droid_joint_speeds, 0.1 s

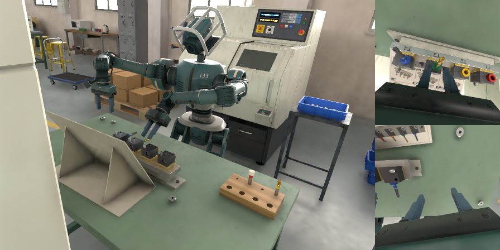R joints 115 61 -104 103 -77 96 41, 439 -313 182, 0 -1 -100, 0 -100 1, 66. L joints 98 7 -105 113 -138 83 -75, 458 -65 110, 75 -14 -64, 18 98 0, 28. Torso joints 363. Base. Camera 1327 496 631, -84 -35 -41, -41 91 6

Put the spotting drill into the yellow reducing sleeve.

[0.00, -0.01, 0.00, 0.01, 0.00, 0.00, 0.02, 0.40, 0.06, 0.69, 0.23, 0.54, 0.05, -0.01, 0.33, 0.74, 0.000, 0.000, 0.000, 0.00]
